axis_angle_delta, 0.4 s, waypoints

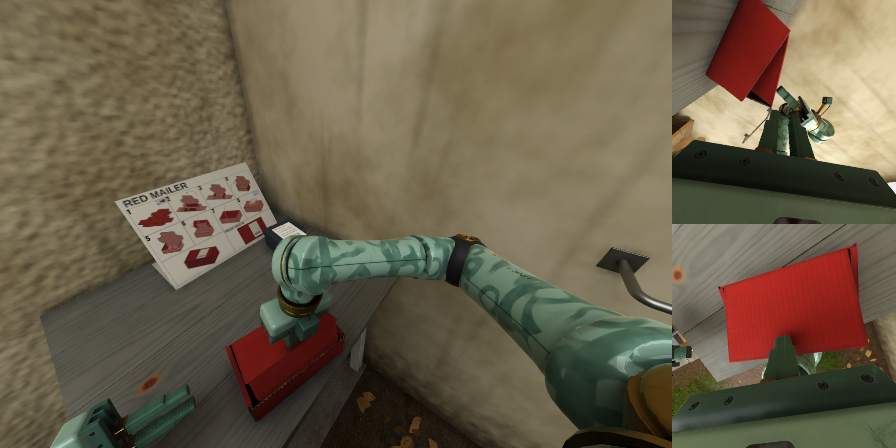R 411 -63 135, 13 18 -98, 22 -96 -15, 0. L 386 117 134, 20 -98 0, 42 8 90, 15. Base. Head -26 34. Camera 159 -38 558, 75 -36 -55, -43 -90 0

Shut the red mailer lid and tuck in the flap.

right position: -0.9 -0.2 -3.7; rotation: -0.30 0.95 0.06 0.7; gripper: 0.0
left position: 0.1 -0.1 0.0; rotation: -0.88 -0.21 -0.43 0.2
base: 0.0 0.0 0.0
